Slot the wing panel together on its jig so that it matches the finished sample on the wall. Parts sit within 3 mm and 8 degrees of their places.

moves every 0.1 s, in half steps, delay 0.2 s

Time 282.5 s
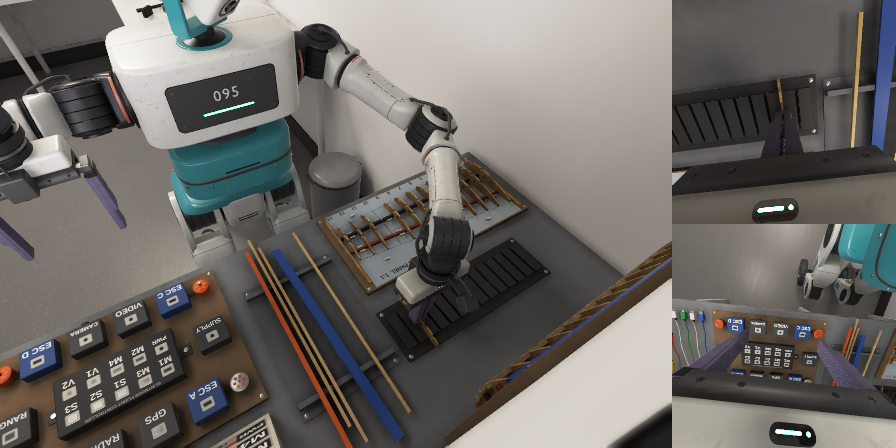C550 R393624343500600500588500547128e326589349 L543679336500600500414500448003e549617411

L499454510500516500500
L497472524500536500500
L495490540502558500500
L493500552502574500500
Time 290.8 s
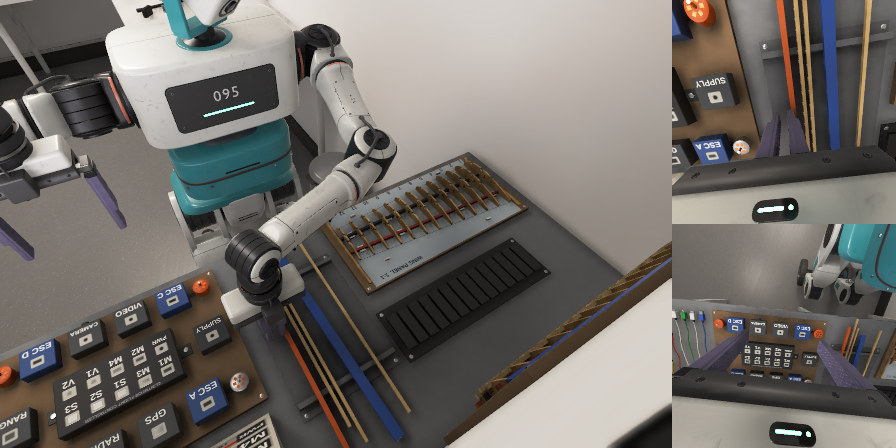C550 R393624343500600500588500547128e326589349 L471676326500600501586500551013e516613385

L522490513
L517494510
hold
L500500500
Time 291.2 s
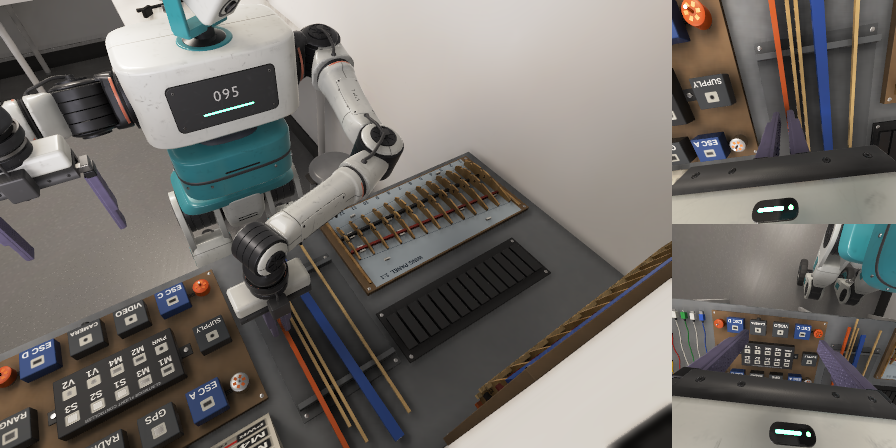C550 R393624343500600500588500547128e326589349 L474674327500600500586500551013e519612387

hold
hold
L502500502
L501500504
L503500505
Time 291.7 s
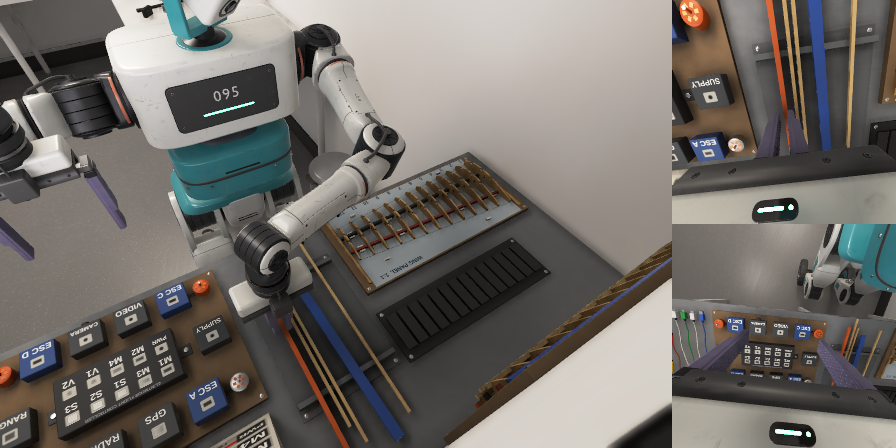C550 R393624343500600500588500547128e326589349 L474674327500600501586500551013e520612387

L503502505
L502506502
L500512500
L500516500
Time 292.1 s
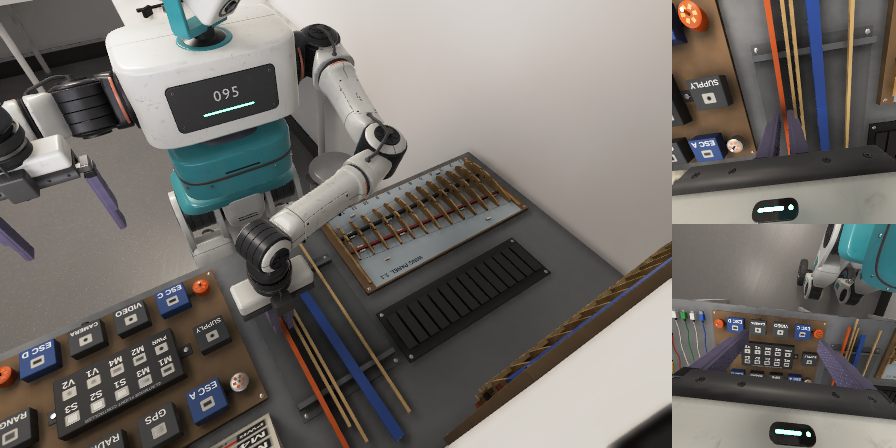C550 R393624343500600500588500547128e326589349 L475674328500600500586500551013e521613387

L500516500
L500512498
L500508498
L500504500
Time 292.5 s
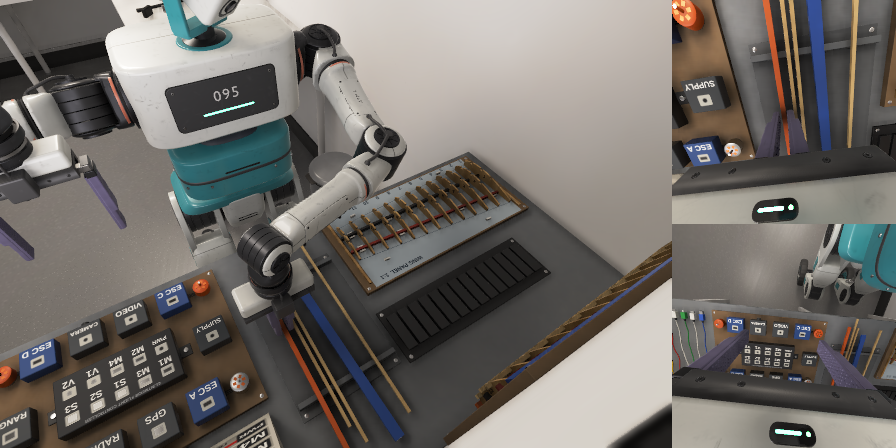C550 R393624343500600500588500547128e326589349 L475678328500600501586500551013e520614388

hold
L500500500498500500487
hold
L500500500500500500500
